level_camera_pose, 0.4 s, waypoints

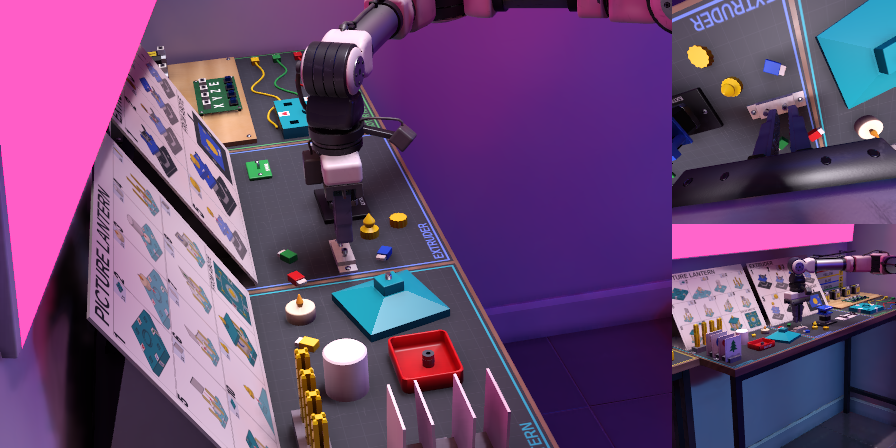R -37 714 1283, 0 100 0, 11 0 -99, 13. Camera 763, -3 48 88, 100 7 0
R491678571500600500511500401013

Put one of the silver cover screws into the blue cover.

R491684571500600500517500402013
